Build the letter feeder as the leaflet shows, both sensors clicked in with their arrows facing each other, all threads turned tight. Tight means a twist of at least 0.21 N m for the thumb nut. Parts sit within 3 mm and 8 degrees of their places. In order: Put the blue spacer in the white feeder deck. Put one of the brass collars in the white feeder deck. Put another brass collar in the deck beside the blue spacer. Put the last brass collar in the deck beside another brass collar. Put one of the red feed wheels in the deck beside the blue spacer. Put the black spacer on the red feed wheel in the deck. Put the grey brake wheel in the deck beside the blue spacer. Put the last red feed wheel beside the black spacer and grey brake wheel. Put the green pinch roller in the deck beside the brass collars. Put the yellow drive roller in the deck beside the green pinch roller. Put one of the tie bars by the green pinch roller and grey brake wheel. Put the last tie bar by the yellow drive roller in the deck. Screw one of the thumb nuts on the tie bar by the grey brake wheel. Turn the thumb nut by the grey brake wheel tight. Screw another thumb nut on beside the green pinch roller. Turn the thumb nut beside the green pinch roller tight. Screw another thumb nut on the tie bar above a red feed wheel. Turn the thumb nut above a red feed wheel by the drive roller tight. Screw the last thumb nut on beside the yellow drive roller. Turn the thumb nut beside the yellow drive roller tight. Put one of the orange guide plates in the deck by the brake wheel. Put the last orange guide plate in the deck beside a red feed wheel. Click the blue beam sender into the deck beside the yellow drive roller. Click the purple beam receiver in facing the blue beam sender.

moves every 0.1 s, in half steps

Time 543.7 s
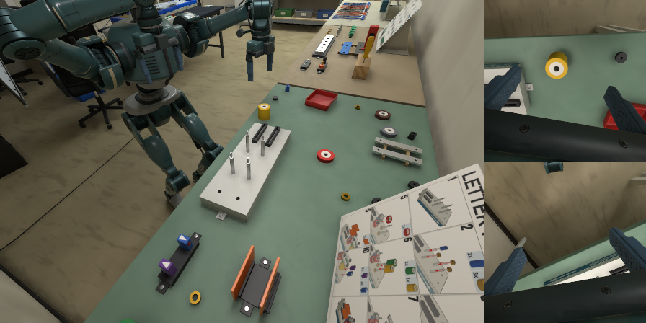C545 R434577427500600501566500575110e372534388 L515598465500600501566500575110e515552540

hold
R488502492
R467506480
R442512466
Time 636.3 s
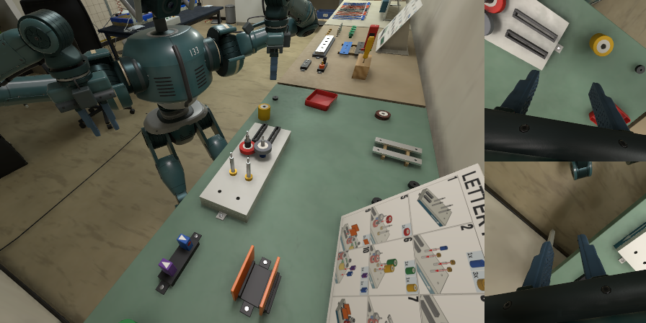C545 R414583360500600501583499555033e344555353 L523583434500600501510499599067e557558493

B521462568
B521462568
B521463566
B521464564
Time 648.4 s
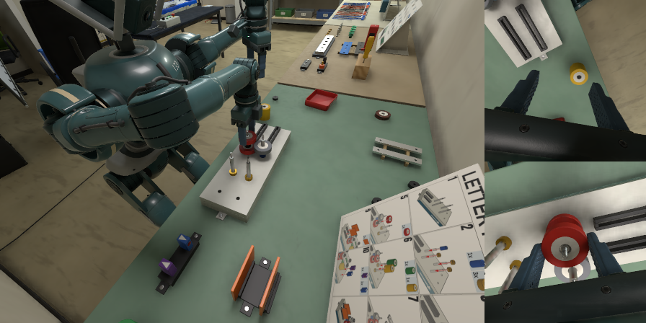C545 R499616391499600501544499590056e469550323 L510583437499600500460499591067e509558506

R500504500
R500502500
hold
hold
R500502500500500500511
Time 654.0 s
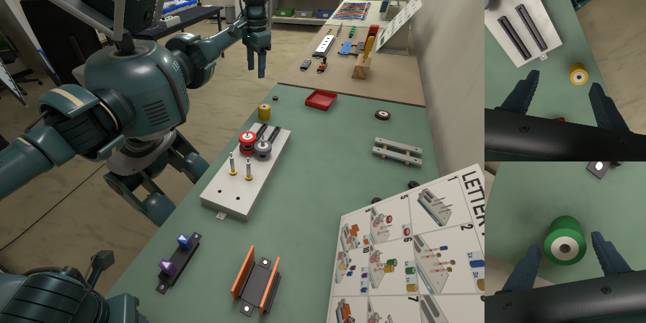C545 R441630266499600501595501532067e369576283 L510583437499600500460499591067e509558506

R500524500
R500514500
R500508500
hold
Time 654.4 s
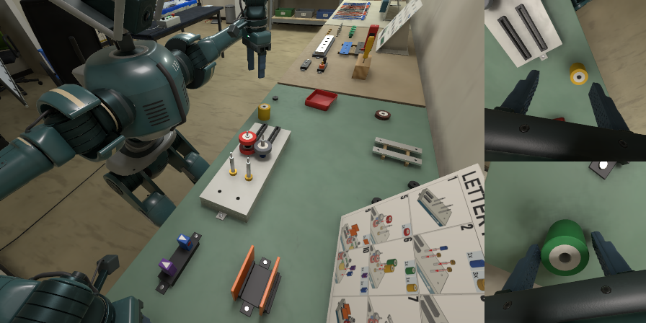C545 R441634266499600501595501532067e369576283 L510583437499600500460499591067e509558506

hold
R500500500
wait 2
R498500499500500500460
R498500499500500500460
R500498500500500500460
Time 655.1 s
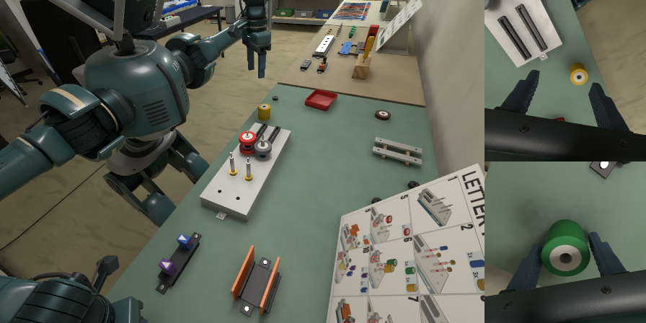C545 R441634266499600501595501532055e369577283 L510583437499600500460499591067e509558506

R500498500500500500460
R500500500500500500490
R500500500500500500490
R500500500500500500490
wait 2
R500474500500498500500
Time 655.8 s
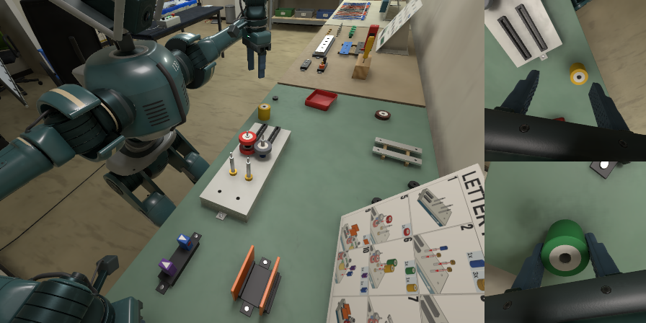C545 R441634266499600501595501532051e369577283 L510583437499600500460499591067e509558506

R502444501500496500500
R505412504500490500500
R508394509502484501500
R514388520502480501500
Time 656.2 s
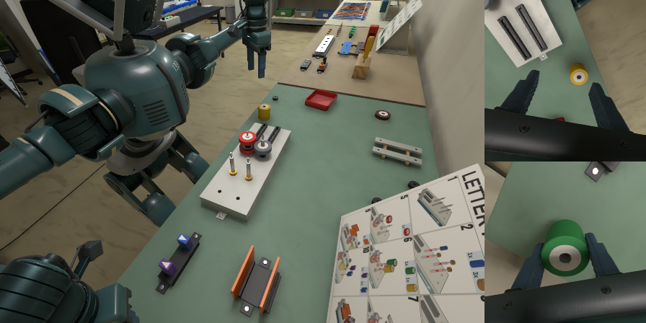C545 R442618267499600501592500539051e370575282 L510583437499600501460499591067e509558506

R525394534500480500500
R539410553500480500500
R552430570500482500500
R560452584500482500500e566464484
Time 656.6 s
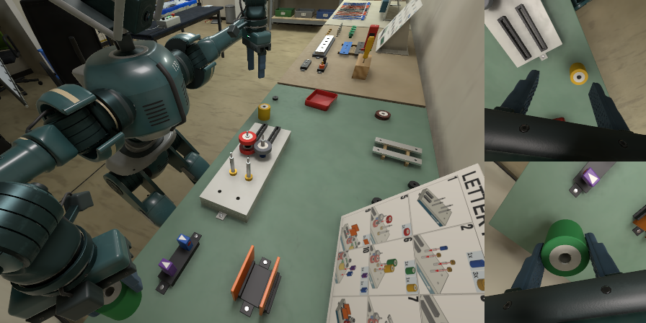C545 R449599277499600501586500552051e380571279 L510583437499600501460499591067e509558506

R564472591500480500500e570462488
R567488594502480501500e571464490
R569500595502480501500e578470493
R569502595501480498500e583470498
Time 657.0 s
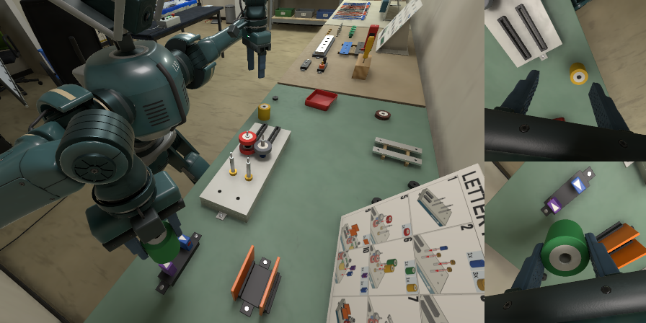C545 R463595296498600500577501563051e395563276 L510583437499600501460499591067e509558506

R569504597501480498500e587468504
R569504597503482499500
R567504594503482499500
R567504594501480498500
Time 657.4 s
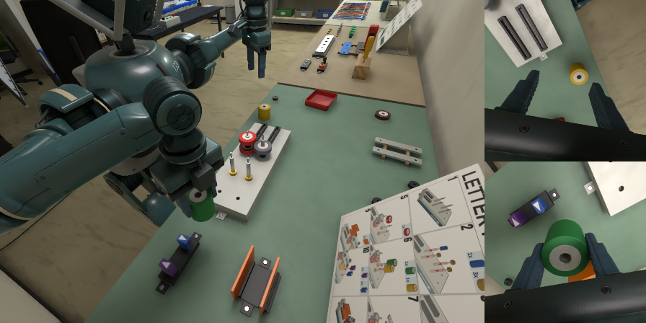C545 R477596316498600501568501574051e415557279 L510583437499600501460499591067e509558506

R569504595501480498500
R569502595500480500500e600476542
R567502594503482499500e595478549
R567502596501480498500e595482557
